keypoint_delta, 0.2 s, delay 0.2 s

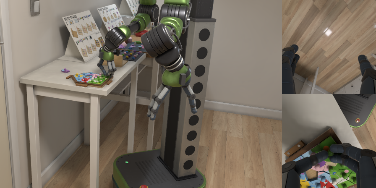R -155 566 1777, -1 100 2, 72 2 -70, 2, tips 0 -10 128, 12 10 130, -12 8 130. L 125 419 983, 0 100 0, 92 0 38, 126, tips 0 75 145, 12 -74 147, -12 -74 147. Base. Camera 589, 2 35 94, 100 -6 0

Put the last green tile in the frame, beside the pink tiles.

R499505499503499498497499504t500501499i500499500m500500500 L500500500501500500501500500 B500500500
